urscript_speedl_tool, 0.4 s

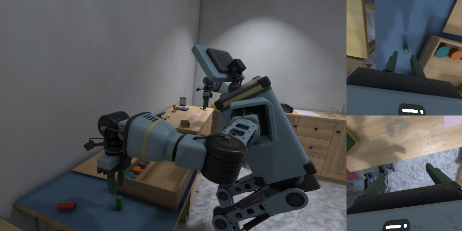R 286 272 1412, 0 100 0, 34 0 94, 110. L -162 368 481, 0 100 1, 34 -1 94, 35. Base. Camera 462, 1 25 97, 100 -5 0

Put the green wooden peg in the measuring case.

speedl(in_tool([0.000, 0.000, 0.000, 0.00, 0.00, 0.00]), a=5) # right
rq_move(0) # right
speedl(in_tool([-0.001, 0.006, 0.023, 0.00, 0.00, 0.00]), a=5) # left
rq_move(175) # left
set_base([0.000, 0.000, 0.000])
